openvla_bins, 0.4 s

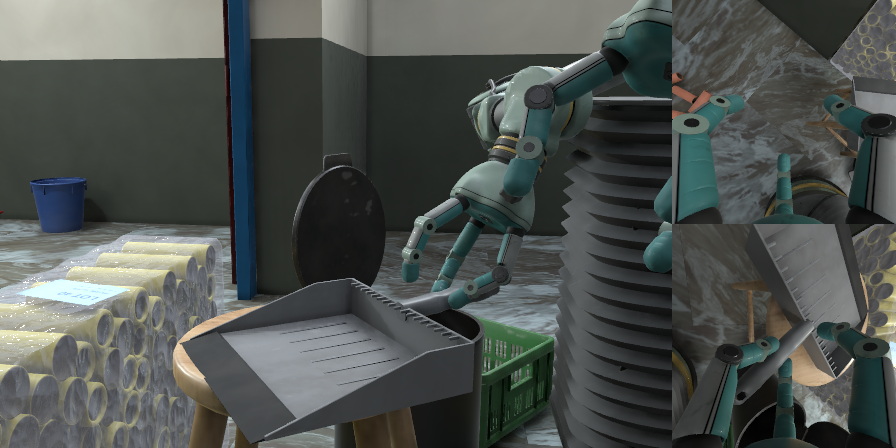R 121 72 738, -49 87 -6, -75 -38 54, 42, tips 0 -15 147, 43 25 147, -18 12 149. L 164 -9 392, -44 89 -12, -82 -35 45, 99, tips 0 58 147, 50 -29 147, -50 -29 147. Camera 722, 0 -98 -19

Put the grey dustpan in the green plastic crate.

127 108 124 128 128 128 49 128 128 127 128 128 128 128 128 128 128 128 128 128 128 128 179 128 128 128 128 128 128 128 128 128
